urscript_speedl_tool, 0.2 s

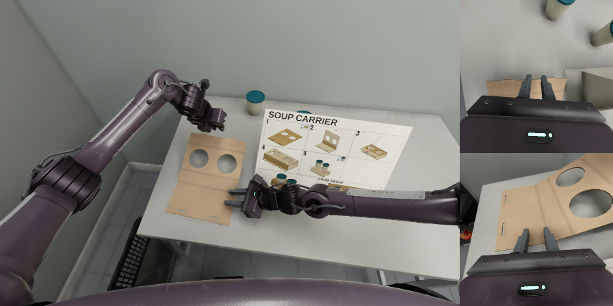R 2 652 296, -79 54 27, 32 0 95, 30. L -42 539 513, 31 87 37, 93 -19 -32, 19. Base. Camera 1510, 0 80 60, 100 0 0

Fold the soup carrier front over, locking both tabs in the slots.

speedl(in_tool([0.000, 0.000, 0.000, 0.00, 0.00, 0.00]), a=5) # right
rq_move(186) # right
speedl(in_tool([-0.003, 0.000, -0.001, 0.00, -0.01, 0.00]), a=5) # left
rq_move(220) # left
set_base([0.000, 0.000, 0.00])
